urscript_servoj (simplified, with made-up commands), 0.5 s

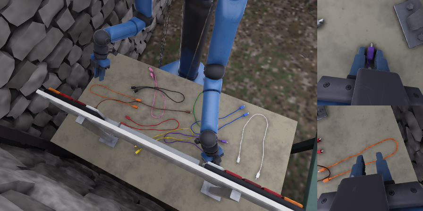R joints 1 0 119 1 -87 -1, 530 -219 155, 53 0 -85, 0 -100 0, 26. L joints 27 19 69 -21 -67 46, 542 532 18, 18 47 -87, 93 -37 -1, 23. Torso joints 683. Base. Camera 743 393 1042, -27 -26 -93, -59 81 -5
right: servoj([0.0123, -0.0019, 2.0755, 0.0098, -1.5174, -0.0102])
right: rq_move(185)
left: servoj([0.4672, 0.3381, 1.2065, -0.3718, -1.1659, 0.8026])
left: rq_move(192)
set_torso([0.683])
set_base([0.000, 0.000, 0.0000])

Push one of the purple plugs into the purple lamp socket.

left: servoj([0.4680, 0.3282, 1.2455, -0.3568, -1.1828, 0.7643])
left: rq_move(255)
set_base([0.000, 0.000, -0.0003])
